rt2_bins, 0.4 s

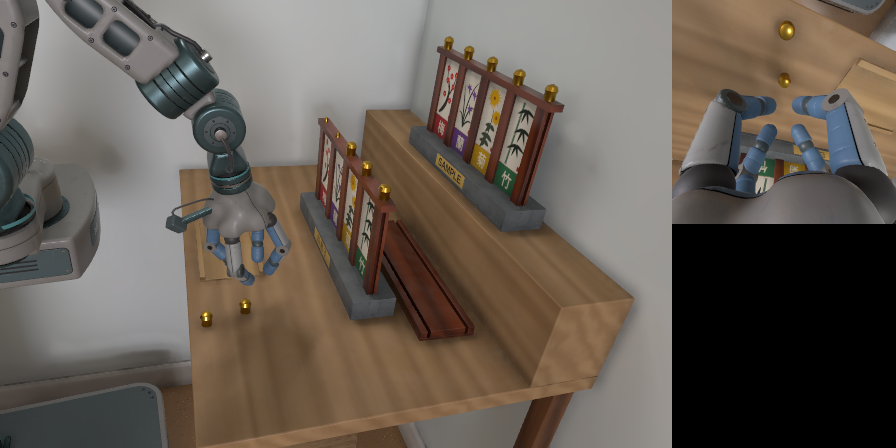R 413 -188 94, 20 5 -98, 49 86 15, 34, tips 0 -26 157, 27 0 157, 0 27 157, -27 0 157. Base. Camera 250 -878 595, 35 79 -50, 93 -36 9

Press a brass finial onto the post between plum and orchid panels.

0 119 127 98 128 128 145 201 128 128 128 128 128 128 128 128 128 128 128 128 128 128 128
